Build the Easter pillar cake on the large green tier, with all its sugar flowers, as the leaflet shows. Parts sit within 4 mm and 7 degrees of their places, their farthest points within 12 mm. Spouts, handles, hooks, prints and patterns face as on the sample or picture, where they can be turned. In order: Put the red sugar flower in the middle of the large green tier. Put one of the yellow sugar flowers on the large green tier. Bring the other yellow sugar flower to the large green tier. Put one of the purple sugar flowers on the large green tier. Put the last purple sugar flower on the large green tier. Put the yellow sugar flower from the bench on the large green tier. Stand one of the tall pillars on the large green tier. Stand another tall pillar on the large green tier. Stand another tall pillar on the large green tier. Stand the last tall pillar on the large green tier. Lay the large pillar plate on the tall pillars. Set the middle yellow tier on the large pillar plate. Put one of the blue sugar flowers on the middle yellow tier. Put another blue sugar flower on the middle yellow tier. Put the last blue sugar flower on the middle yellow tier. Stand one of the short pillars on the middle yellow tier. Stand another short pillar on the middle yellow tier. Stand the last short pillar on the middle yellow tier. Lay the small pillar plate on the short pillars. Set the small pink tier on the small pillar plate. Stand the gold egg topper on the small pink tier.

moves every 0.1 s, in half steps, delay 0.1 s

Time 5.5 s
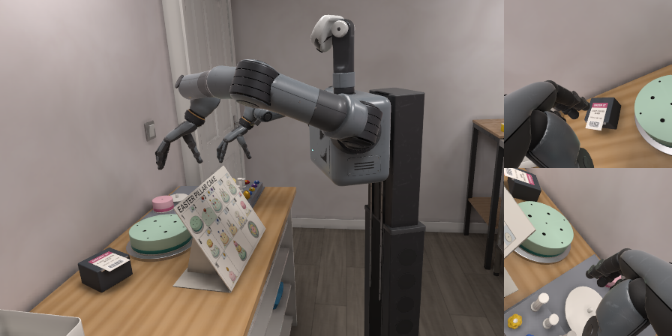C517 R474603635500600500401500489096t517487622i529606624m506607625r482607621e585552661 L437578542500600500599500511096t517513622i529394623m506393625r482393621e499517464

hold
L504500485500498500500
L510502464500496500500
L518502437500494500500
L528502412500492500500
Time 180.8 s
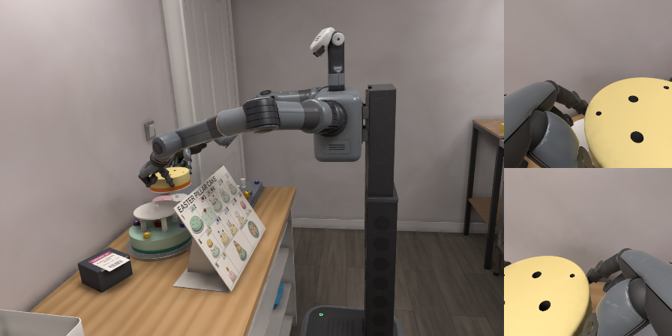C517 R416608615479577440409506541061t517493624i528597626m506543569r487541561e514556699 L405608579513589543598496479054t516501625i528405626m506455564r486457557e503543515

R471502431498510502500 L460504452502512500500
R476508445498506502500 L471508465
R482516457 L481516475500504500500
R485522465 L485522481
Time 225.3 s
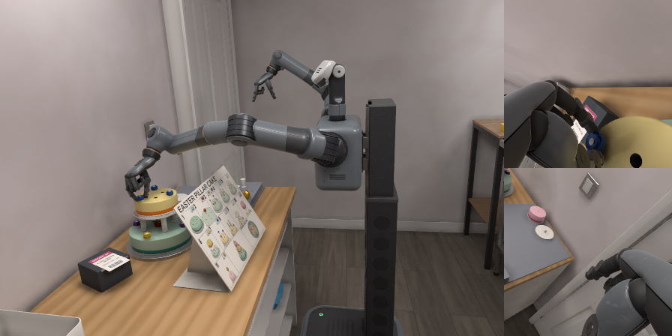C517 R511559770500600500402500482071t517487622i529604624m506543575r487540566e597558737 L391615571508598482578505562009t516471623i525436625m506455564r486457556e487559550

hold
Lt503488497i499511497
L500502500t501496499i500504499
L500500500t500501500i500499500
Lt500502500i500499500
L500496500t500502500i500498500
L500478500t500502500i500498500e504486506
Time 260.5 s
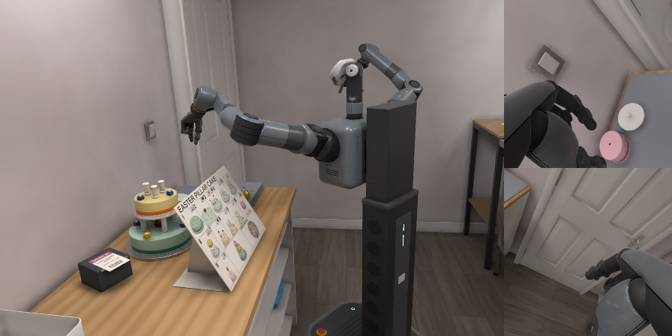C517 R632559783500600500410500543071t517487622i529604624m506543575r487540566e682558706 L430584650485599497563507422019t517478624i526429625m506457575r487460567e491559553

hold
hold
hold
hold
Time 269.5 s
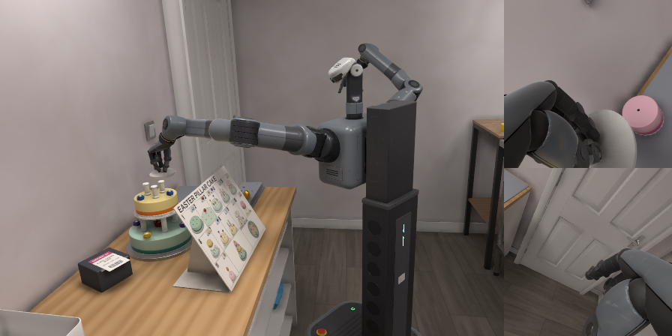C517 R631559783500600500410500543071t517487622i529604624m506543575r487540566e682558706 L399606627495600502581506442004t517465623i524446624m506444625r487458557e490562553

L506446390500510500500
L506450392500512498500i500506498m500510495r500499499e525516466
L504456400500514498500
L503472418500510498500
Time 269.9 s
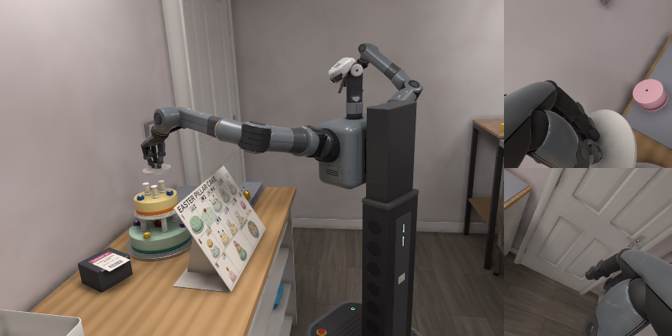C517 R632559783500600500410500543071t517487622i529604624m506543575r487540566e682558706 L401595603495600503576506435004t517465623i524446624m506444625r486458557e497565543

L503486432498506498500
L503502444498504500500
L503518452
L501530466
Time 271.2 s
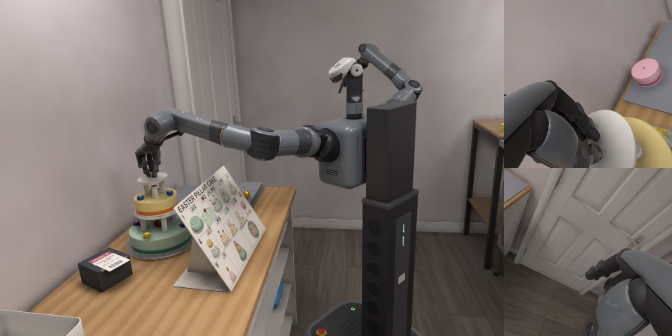C517 R632559783500600500410500543071t517487622i529604624m506543575r487540566e682558706 L402598583495600502572505431004t517465623i524445624m506444625r486457556e503568537

hold
hold
hold
L498508498500500502500
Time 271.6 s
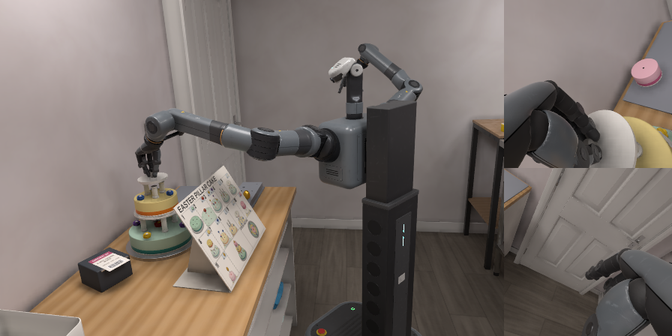C517 R631559783500600500410500543071t517487622i529604624m506543575r487540566e682558706 L402598583495600502572505431004t517465623i524445624m506444624r486457556e503568537

R502500500 L498516500
L498518500500500502500
L498516498
L500516498
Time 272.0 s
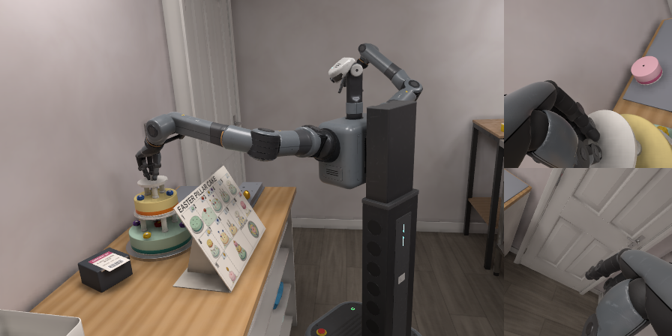C517 R631559783500600500410500543071t517487622i529604624m506543575r487540566e682558706 L401601583494600502572506431004t517465623i524445624m506444624r486457556e503569537

L500514500
L500508500
hold
hold
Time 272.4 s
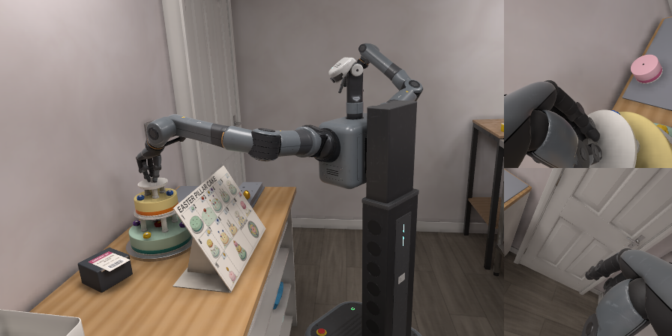C517 R632559783500600500410500543071t517487622i529604624m506543575r487540566e682558706 L401602583493600502572506431004t517465623i524445624m506444624r486457556e504569536

L498502500t500488496i500505498m500508496
L498498500t500496499i500502500m500503499
Lt500501500i500499500m500499500
L500498500t500501500i500499500m500499500
Lt500501500i500498500m500498500
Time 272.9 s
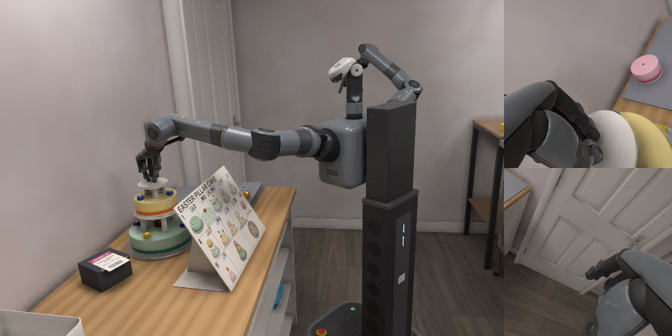C517 R632559783500600500410500543071t517487622i529604624m506543575r487540566e682558706 L401602583494600502572506431006t517467623i524444625m506443625r486457556e503569537

L500496500t500499500i500500499m500501500
L500478500t500502500i500497500m500498500
L500460504t500509500i501488500m500490500r500502504
L498450516t500516500i502480500m500483499r500503506
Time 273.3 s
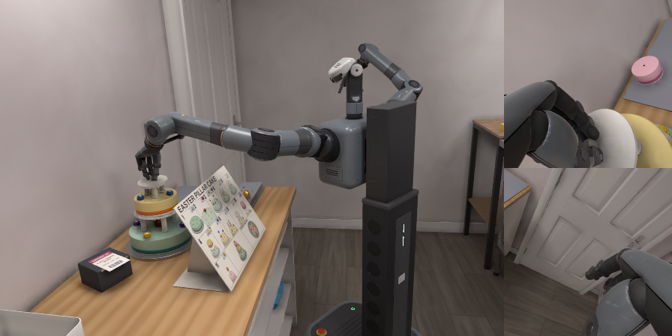C517 R631559783500600500410500543071t517487622i529604624m506543575r487540566e682558706 L401599583494600502572506431010t517468624i524442624m506441625r486457556e503568537

L493452534t500518500i502480500m500481500r500502507
L487478566t500518500i502482500m500482500r500501506
L480508594498500498500t500517500i501484500m500483500r500500504
L478532608t500518500i502484500m500483500r500500503
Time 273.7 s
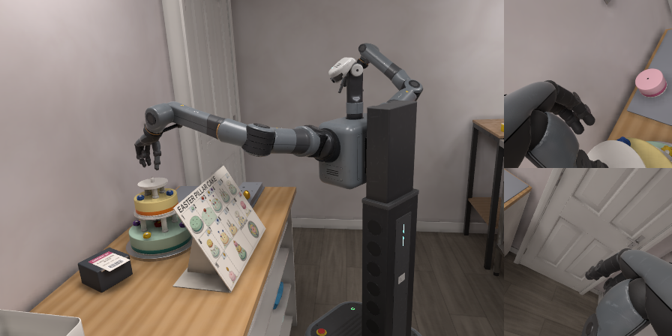C517 R632559783500600500410500543071t517487622i529604624m506543575r487540566e682558706 L399592593494600502572506431053t517488624i527419625m506419625r487460564e499566541

L476542614t500518499i502483500m500482500
L478544614502500500500t500517498i502483499m500482500
L478544612502500498500
L478544610e459484573
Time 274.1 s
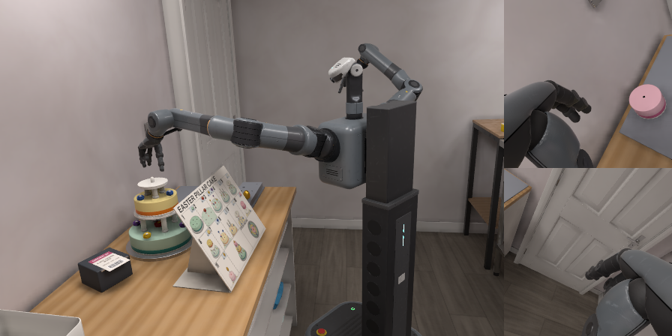C517 R632559783500600500410500543071t517487622i529604624m506543575r487540566e682558706 L394602621496600502572504431096t517512622i529395624m506395625r487460566e488561556

R498500500 L478544612
L476542614500500500500
L478552610
L480560600500498500500
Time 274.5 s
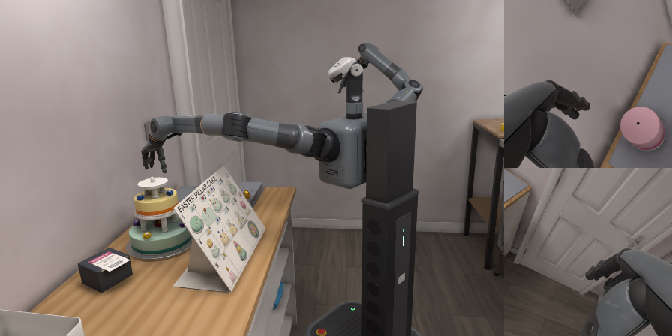C517 R631559783500600500410500543071t517487622i529604624m506543575r487540566e682558706 L389611642498600502572503430096t517513622i529394623m506393625r487460566e481559570

L483570586500498500500
L485578568502500500500e483530574
L489586552e487534562
L491592534e489540546
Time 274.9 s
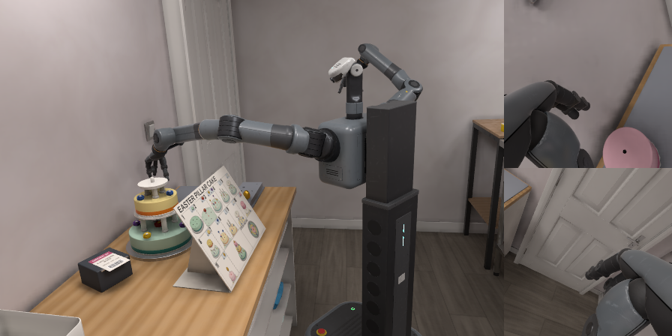C517 R631560783500600500410500543071t517487622i529604624m506543575r487540566e682558706 L386626660499600502572502431096t517513622i529394623m506393625r487460566e476565589

L494592518e489542534
L498576508
L500554502
L500526498
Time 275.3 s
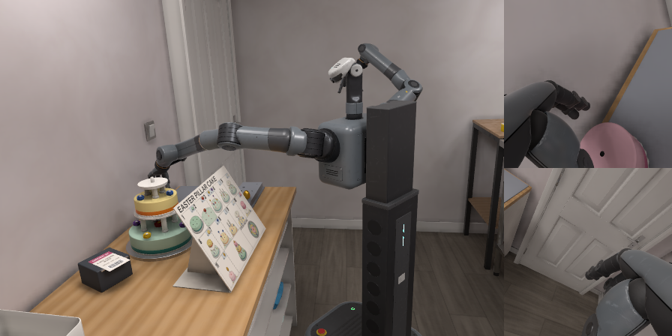C517 R631559783500600500410500543071t517487622i529604624m506543575r487540566e682558706 L385645664499600502572503431096t517513622i529394623m506393625r487460566e474573597

hold
R504500500 L502500502
L500500502
hold
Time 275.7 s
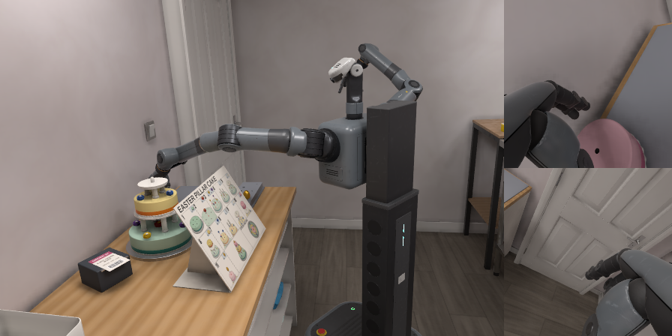C517 R632559783500600500410500543071t517487622i529604624m506543575r487540566e682558706 L385647664498600502572503431096t517513622i529394623m506393625r487460566e474575597

hold
L500512496
L500524496
L498528496
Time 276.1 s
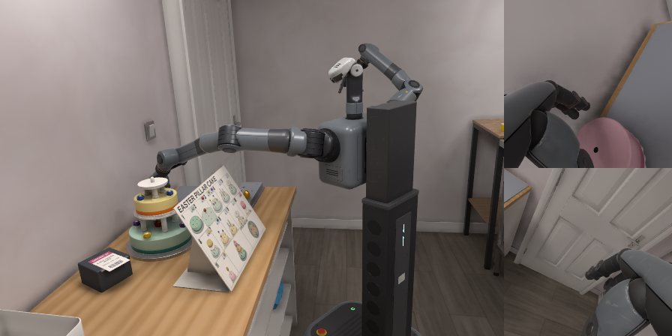C517 R632559783500600500410500543071t517487622i529604624m506543575r487540566e682558706 L385648663498600502572503431096t517513622i529394623m506393625r487460566e474575597

L498526498
L500522500
L500516502
L500510500
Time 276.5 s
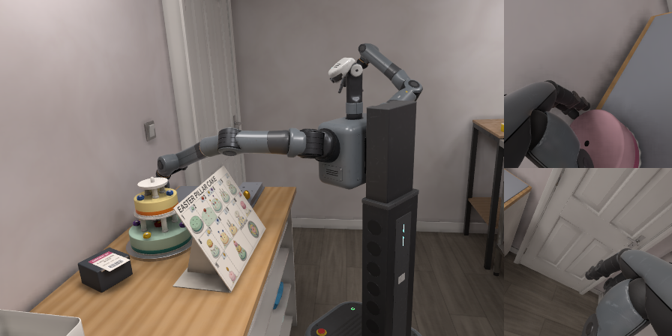C517 R632559783500600500410500543071t517487622i529604624m506543575r487540566e682558706 L385654663498600502572503431096t517513622i529394623m506393625r487460566e474578598

hold
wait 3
L500498498
hold
hold
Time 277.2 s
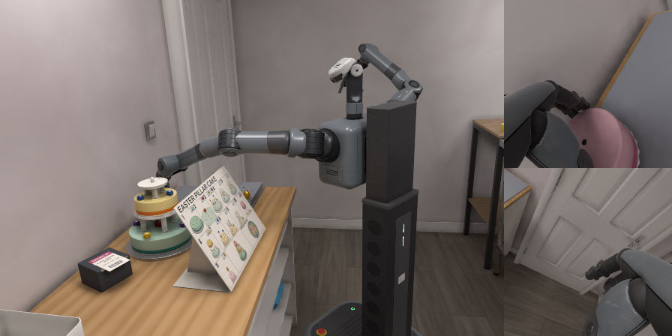C517 R632559783500600500410500543071t517487622i529604624m506543575r487540566e682558706 L385655663498600502572503431096t517513622i529394623m506393625r487460566e474579599

hold
Lt500495502i499505501m500505500
Lt500489502i499511501m500511500
Lt500496501i500501500m500502500
Lt500492502i500501501m500501500r500500499
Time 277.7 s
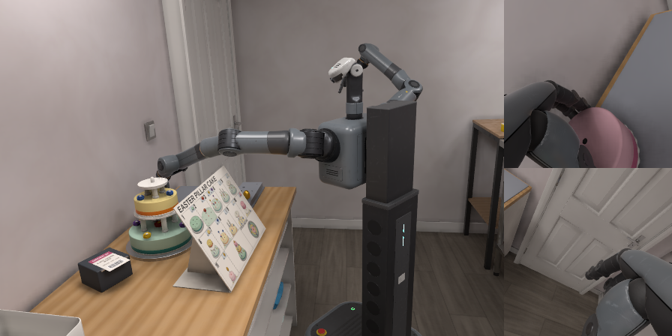C517 R632559783500600500410500543071t517487622i529604624m506543575r487540566e682558706 L385654663498600502572503431094t517510622i528400624m506399625r487460566e474579599

Lt500486504i500503502m500503501r500500497
Lt500485504i499509503m500507501
Lt500485503i499512503m500509500r500500497
L500502500i499512503m500509500r500500497
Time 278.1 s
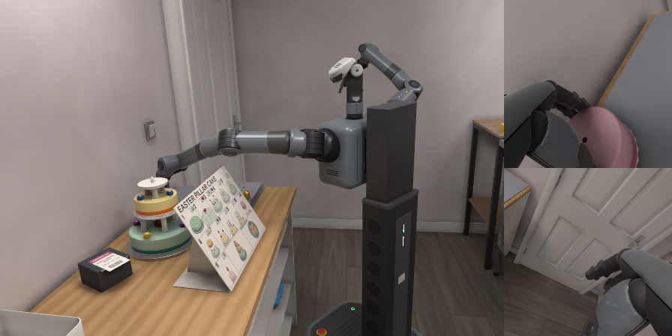C517 R632559783500600500410500543071t517487622i529604624m506543575r487540566e682558706 L385654663498600502572503431093t517507624i529396624m506398625r487460564e474579599

Lt501487503
Lt501486503r500500497
L500498500
L500480500t502485503m500506500r500500497
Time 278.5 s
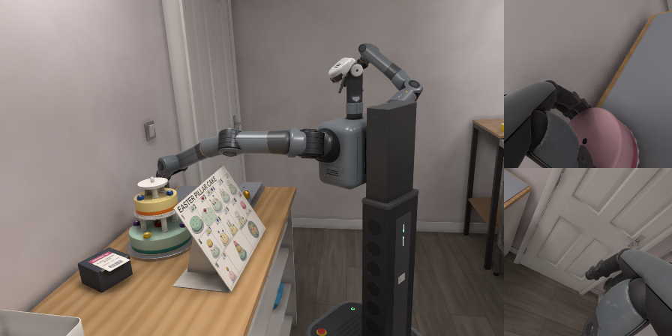C517 R632559783500600500410500543071t517487622i529604624m506543575r487540566e682558706 L385654663498600502572503431092t516508623i529399625m506400625r487460560e474579598

L500454500
L500418500e502458490
L500392498i499509502r500499499e506448488
L502378496
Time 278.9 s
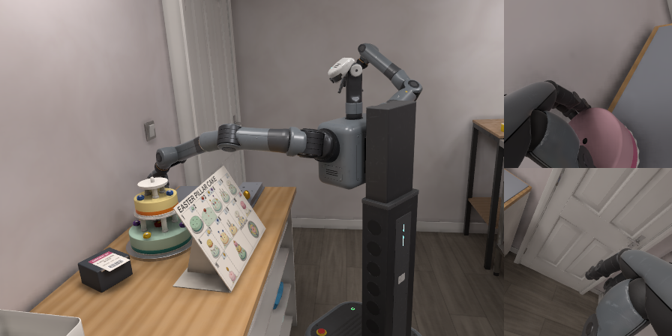C517 R631559783500600500410500543071t517487622i529604624m506543575r487540566e682558706 L385642663498600502572503431091t517507624i529399625m506400625r487460558e474574597

L502376490
L504380474r500499499
R498498500 L509388452
R498498498 L513400428e519460436
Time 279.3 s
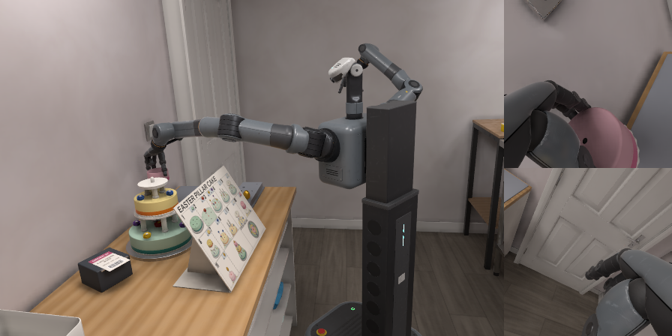C517 R632560784500600500410500543071t517487622i529604624m506543575r487540566e682558706 L386616659498600502572503431091t517507624i529399625m506400625r487458557e476564591

L517416410e521466426
L522434398498500498500
L524450390
L524458386
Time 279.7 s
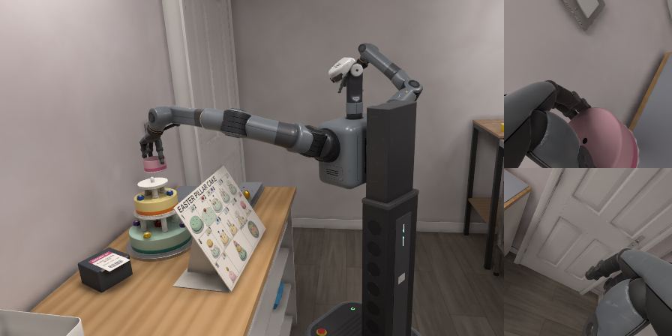C517 R631559783500600500410500543071t517487622i529604624m506543575r487540566e682558706 L390599639498600502572503431091t517507624i529399625m506400625r487458557e481557575

R502500500 L522458386t500487502r500499500
L524458386
L524458386
L524460386
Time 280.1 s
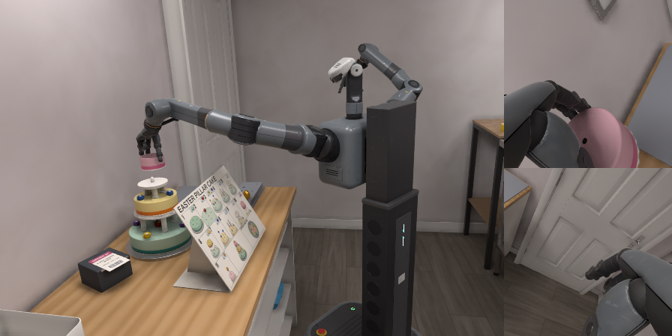C517 R631559783500600500410500543071t517487622i529604624m506543575r487540566e682558706 L395590614498600502572503431090t517506624i529399625m506400625r486457557e488559557

L522462390
L520470404
L515480422
L513492440
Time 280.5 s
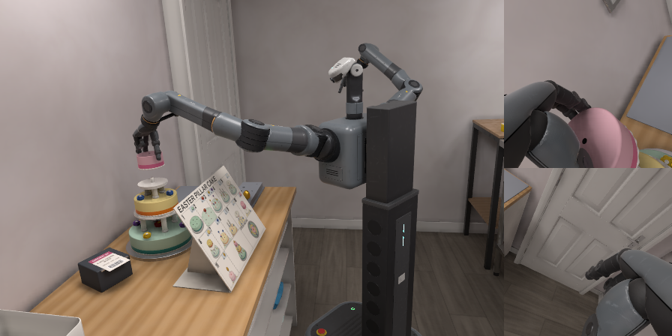C517 R632559783500600500410500543071t517487622i529604624m506543575r487540566e682558706 L399583592498600502572503431090t517506624i529399625m506400625r486457557e495563546

L511504454m500507501
L507518468e512518484
L502528480
L502520492
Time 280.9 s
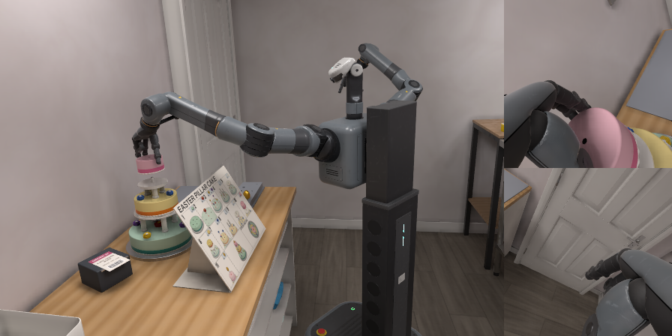C517 R632559783500600500410500543071t517487622i529604624m506543575r487540566e682558706 L401585583498600502572502431090t517506624i529399625m506400625r486457557e498566542

hold
hold
hold
L500498500
